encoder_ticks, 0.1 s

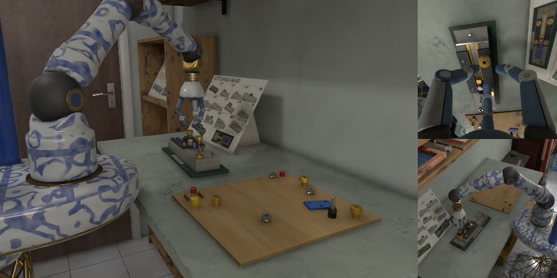R joints -41 42 -10 77 9 62 70, 507 318 119, -2 1 -100, 76 -65 -2, 36, tips 0 -27 146, 23 13 146, -22 13 146. Torso joints 586. Base. Camera 39 -784 351, 42 87 -24, 90 -44 -1
1581,2527,1936,2924,2145,2759,2850,36,0,-27,146,23,13,146,-22,13,146,586,0,0,2048

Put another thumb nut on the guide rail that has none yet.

1637,2491,1946,2964,2131,2756,2736,37,0,-26,146,23,12,146,-23,13,146,586,0,0,2048
